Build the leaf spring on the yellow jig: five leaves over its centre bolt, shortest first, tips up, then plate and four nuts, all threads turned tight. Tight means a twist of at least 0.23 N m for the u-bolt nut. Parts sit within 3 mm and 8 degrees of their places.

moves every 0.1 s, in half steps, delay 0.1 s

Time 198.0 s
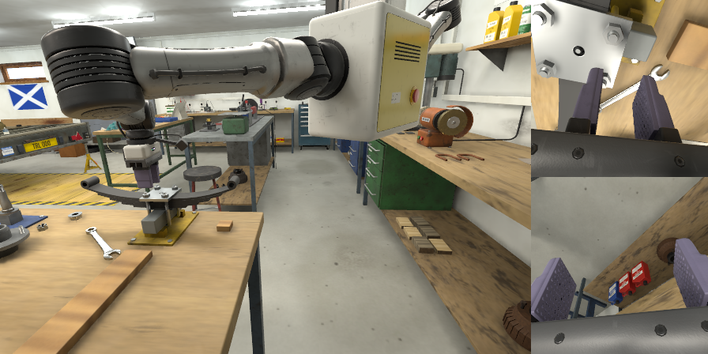C517 R593514554501600500573500569094e664438527 L415557418500600500502500400031e441493342

L450508487500400500500
L450512485500398500500
L450512487500398500500
L450514487500398502500
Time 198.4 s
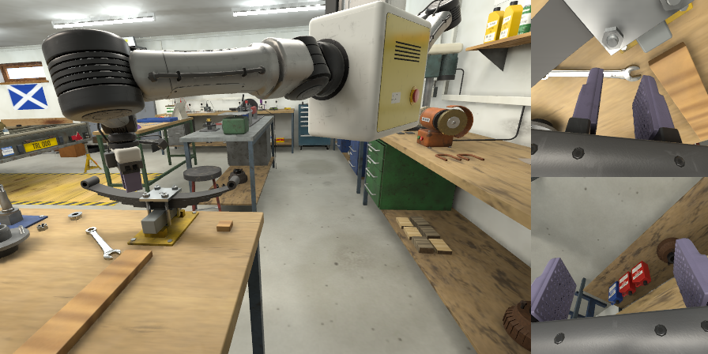C517 R593514554500600500573500569094e664438527 L405559415500600500567500425031e440494344

L450516487500398502500
L450522485500398500500
L450526485500402500500
L456526489500412500500
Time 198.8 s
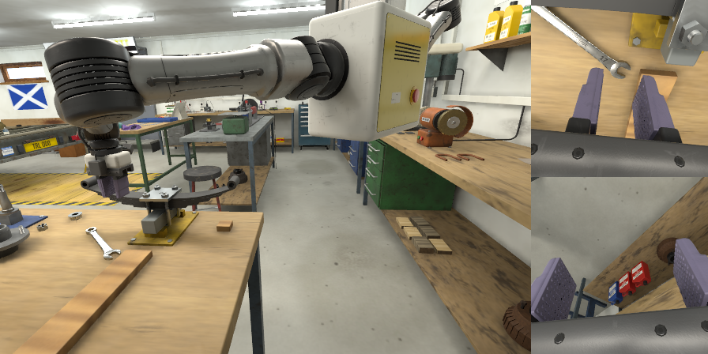C517 R593514554501600500573500569094e664438527 L394562412500600500599500488031e438496346

L464526491500424502500e490506516
L472526491500440502500
L476524493500454502500
L480526493500460500500
